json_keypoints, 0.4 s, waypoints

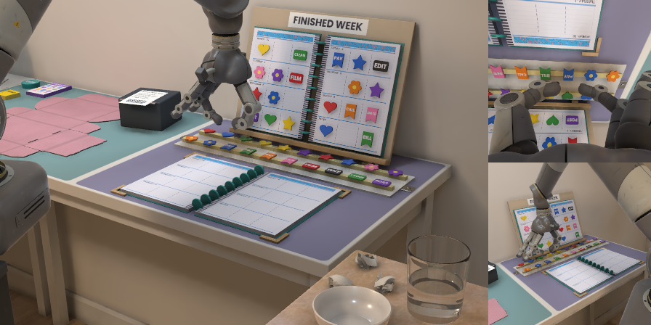R 608 -297 69, 1 2 -100, 41 91 2, 29, tips 0 -28 158, 30 124 158, 0 25 160, -30 124 158. Base. Camera -916 -667 589, 91 20 -36, 21 -98 -2
{"arm": {"points": [607.4, -299.6, 188.7, 598.3, -320.1, 68.2, 618.5, -274.9, 69.2], "thumb": [0.0, -27.6, 158.3], "index": [30.3, 123.6, 158.0], "middle": [0.0, 25.1, 160.0], "ring": [-30.3, 123.7, 158.0]}, "base": [0.0, 0.0, 0.000]}

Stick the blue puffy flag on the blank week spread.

{"arm": {"points": [608.8, -299.9, 174.5, 600.0, -320.1, 54.1, 619.9, -275.5, 55.0], "thumb": [0.0, -27.2, 158.2], "index": [30.3, 124.8, 157.2], "middle": [0.0, 25.0, 160.1], "ring": [-30.3, 124.8, 157.2]}}
